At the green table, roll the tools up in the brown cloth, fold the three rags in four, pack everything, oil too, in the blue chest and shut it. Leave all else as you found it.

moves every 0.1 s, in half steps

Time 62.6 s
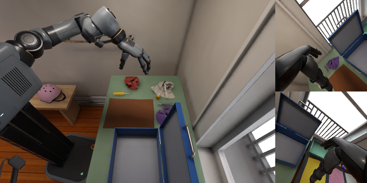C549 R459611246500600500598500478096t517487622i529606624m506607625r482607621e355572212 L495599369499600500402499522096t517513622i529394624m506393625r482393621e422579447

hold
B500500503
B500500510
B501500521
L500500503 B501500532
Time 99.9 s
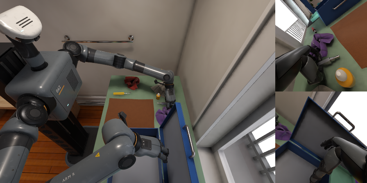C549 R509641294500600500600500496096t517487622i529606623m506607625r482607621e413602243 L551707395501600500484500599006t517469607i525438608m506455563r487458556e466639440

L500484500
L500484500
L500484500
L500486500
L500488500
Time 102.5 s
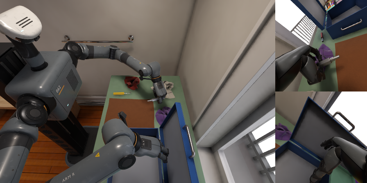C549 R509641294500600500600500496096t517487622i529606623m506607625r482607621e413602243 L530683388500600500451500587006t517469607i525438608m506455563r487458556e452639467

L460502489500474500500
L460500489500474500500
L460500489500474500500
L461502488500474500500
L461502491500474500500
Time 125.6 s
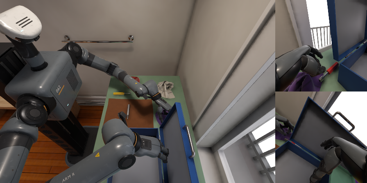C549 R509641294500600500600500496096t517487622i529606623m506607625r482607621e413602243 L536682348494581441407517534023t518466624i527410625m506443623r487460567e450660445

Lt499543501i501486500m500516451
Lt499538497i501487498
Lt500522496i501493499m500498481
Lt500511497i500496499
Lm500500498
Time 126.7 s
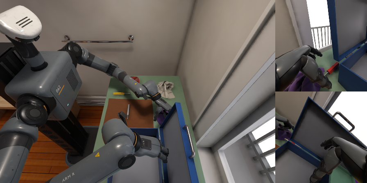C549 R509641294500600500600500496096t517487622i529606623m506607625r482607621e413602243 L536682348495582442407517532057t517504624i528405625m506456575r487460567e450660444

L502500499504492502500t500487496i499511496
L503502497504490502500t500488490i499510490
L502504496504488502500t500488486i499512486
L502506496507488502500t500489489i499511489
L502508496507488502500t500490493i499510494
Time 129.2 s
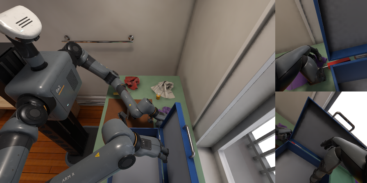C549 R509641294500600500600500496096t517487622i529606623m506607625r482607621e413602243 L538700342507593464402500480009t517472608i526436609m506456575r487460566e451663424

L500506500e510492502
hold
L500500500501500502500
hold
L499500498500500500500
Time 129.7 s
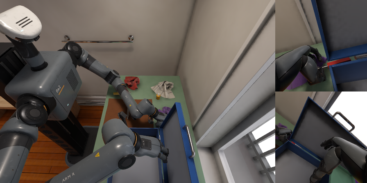C549 R509641294500600500600500496096t517487622i529606623m506607625r482607621e413602243 L538700342507593465402500479009t517472608i526436609m506456575r487460566e452662425

hold
hold
L500504500
L500508500
L500510500
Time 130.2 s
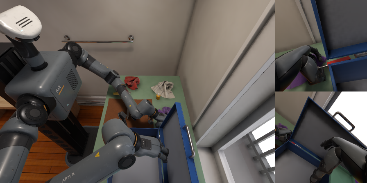C549 R509641294500600500600500496096t517487622i529606623m506607625r482607621e413602243 L538702342507593465402500479009t517472608i526436609m506456575r487460566e452662424

L500508500
L500508500
L500508500
L500508500
L500508500
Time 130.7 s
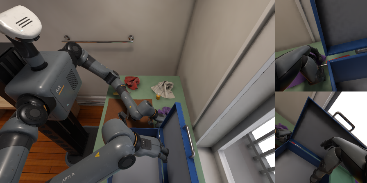C549 R509641294500600500600500496096t517487622i529606623m506607625r482607621e413602243 L538704342507593465402500479009t517472608i526436609m506456575r487460566e452663424

L500510500
L500510500
L500508500
L500508500
L500510500
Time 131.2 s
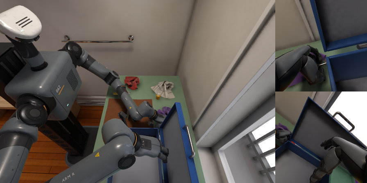C549 R509641294500600500600500496096t517487622i529606623m506607625r482607621e413602243 L538706342508593465402500479009t517472608i526436609m506456574r487460566e451663424

L500512500m500501501
L500498500
L498498501
hold
hold
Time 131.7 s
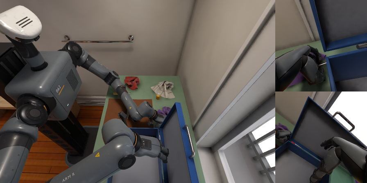C549 R509641294500600500600500496096t517487622i529606623m506607625r482607621e413602243 L538706342508593465402500479009t517472608i526436609m506457575r487460566e451663424

Lm500499501
hold
hold
L500500500503500500500
L500500500506500501500
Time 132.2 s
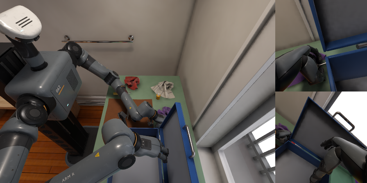C549 R509641294500600500600500496096t517487622i529606623m506607625r482607621e413602243 L538706342507594466402500479009t517472608i526436609m506456575r487460566e451663423

L502500499507500502500
L502498499507500502500
L502498499507500502500
L500500500506500501500
L500500500506500501500
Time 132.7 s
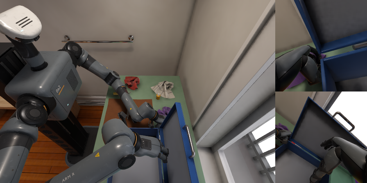C549 R509641294500600500600500496096t517487622i529606623m506607625r482607621e413602243 L538706342506596472402500479009t517472608i526436609m506456575r487460566e453662421

L500500500507500502500
L500498500507500502500
L500500500507500502500
L502500499506500501500
L500502497506500501500m500500499
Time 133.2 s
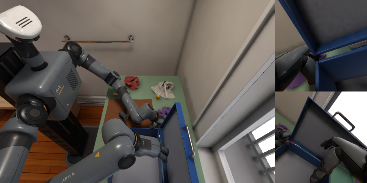C549 R509641294500600500600500496096t517487622i529606623m506607625r482607621e413602243 L538706342505597478402500479009t517472608i526436609m506456575r487460566e454660419

L500506500506500501500
L500510500506500501500
L500512500
L500500500500500500500m500500501
hold
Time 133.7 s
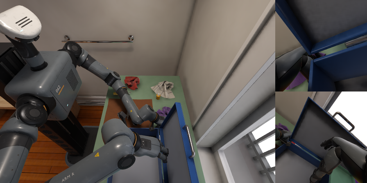C549 R509641294500600500600500496096t517487622i529606623m506607625r482607621e413602243 L538707342505598481402501479009t517472608i526436609m506456574r487460566e454660418

Lm500500502
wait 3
Lt500499500i500501500
Lt500495500i500505500
hold
Li500505500
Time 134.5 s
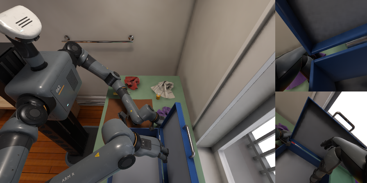C549 R509641294500600500600500496096t517487622i529606623m506607625r482607621e413602243 L538707342505598481402501479003t517468608i525440609m506456575r487460566e454660418

Li500505500
Lt500498500i500505500
Lt500497500i500499500
Lt500496500i500498500
L498500501t500500499i500502499
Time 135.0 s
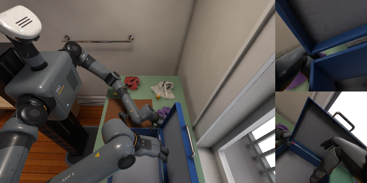C549 R509641294500600500600500496096t517487622i529606623m506607625r482607621e413602243 L538707342505598481402500479000t517465608i525442609m506456575r487460566e454660418

Lt500496497i499507497m500500498r500500498
Lt501493495i499510495m500500497r500500497
Lt501490495i499510494m500500497r500500497
Li499509495m500500497r500500497
Lm500500497r500500497
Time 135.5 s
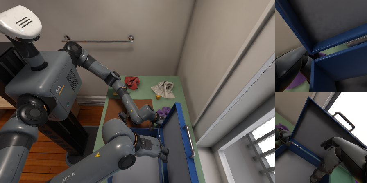C549 R509641294500600500600500496096t517487622i529606623m506607625r482607621e413602243 L538707343505598481402500479000t516464606i525447607m506456571r487460563e454660418

Lm500500497r500500497
Lm500500497r500500497
hold
Lm500500497r500499498
hold
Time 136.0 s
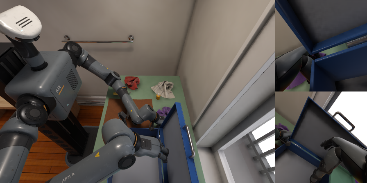C549 R509641294500600500600500496096t517487622i529606623m506607625r482607621e413602243 L538707342505598481402500479000t516463606i525447607m506456566r487459558e454660418

Lm500500497r500499498
hold
hold
Lm500499499r500499499
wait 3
L500498500
L500494503
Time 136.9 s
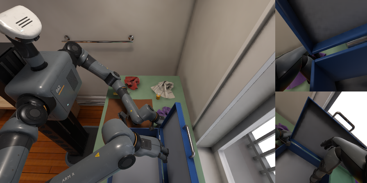C549 R509641294500600500600500496096t517487622i529606623m506607625r482607621e413602243 L538707343505598481402500479000t515463606i525447608m506455563r486458556e454660418

L499488506
L501484507
L499482508
L499480511501500502500
L499482511e507494515
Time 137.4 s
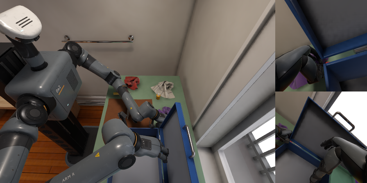C549 R509641294500600500600500496096t517487622i529606623m506607625r482607621e413602243 L538702345504598481402500479000t515463606i524447608m506455563r486458556e455660420

L499482511e509490521
L499482514
L499482514
L498484517
L498484517
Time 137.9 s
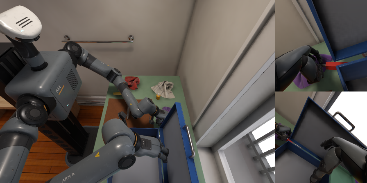C549 R509641294500600500600500496096t517487622i529606623m506607625r482607621e413602243 L538698349504598481402500479000t515463606i524447608m506455563r486458556e456658425

L500486518
L498488517
L499492514
L499494508
hold
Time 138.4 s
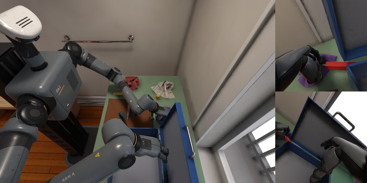C549 R509641294500600500600500496096t517487622i529606623m506607625r482607621e413602243 L537696352504598481402500479000t515463606i524447608m506455563r486458556e455659428

hold
hold
L500496503
L499492506
L499488511
L500484516
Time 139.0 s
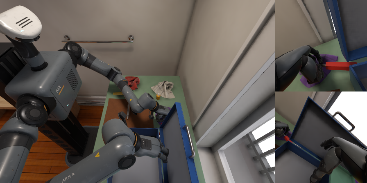C549 R509641294500600500600500496096t517487622i529606623m506607625r482607621e413602243 L537694354504598481402500479000t515463606i524447608m506455563r486458556e455659429

L499478521501500502500
L498474525
L497474531503500500500
L496476532503502500500
L495480535504500502500
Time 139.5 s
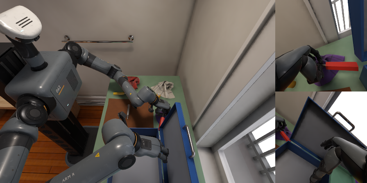C549 R509641294500600500600500496096t517487622i529606623m506607625r482607621e413602243 L537688362504599483402500479000t515463606i524447608m506455563r486458556e455658434

L493482535504500502500e500492528
L491484539506500501500
L489484540506502501500
L486488540504502502500
L484488540505502503500t504491496i499509495
